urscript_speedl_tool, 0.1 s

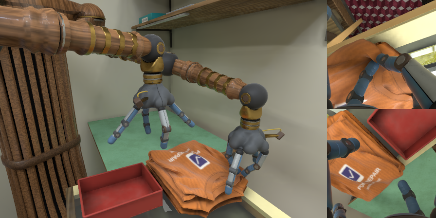R -35 279 641, 0 100 0, -43 0 90, 109, tips 0 -64 179, 146 0 158, 0 64 179, -144 0 160. L 273 430 641, -1 100 5, 73 4 -68, 0, tips 0 0 176, 115 0 177, 1 -20 176, -115 0 177. Base. Camera 1377, -1 28 96, 100 3 0

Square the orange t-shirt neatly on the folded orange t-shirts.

speedl(in_tool([0.000, 0.000, 0.000, 0.00, 0.00, 0.00]), a=5) # right
rq_move(113) # right
set_thumb([0.000, 0.000, 0.000]) # right
set_index([0.000, 0.000, 0.000]) # right
set_middle([0.000, 0.000, 0.000]) # right
set_ring([0.000, 0.000, 0.000]) # right
speedl(in_tool([0.012, -0.026, -0.027, -0.05, -0.03, 0.07]), a=5) # left
rq_move(255) # left
set_thumb([0.000, 0.000, 0.000]) # left
set_index([0.000, 0.000, 0.000]) # left
set_middle([0.000, 0.000, 0.000]) # left
set_ring([0.000, 0.000, 0.000]) # left
set_base([0.000, 0.000, 0.00])
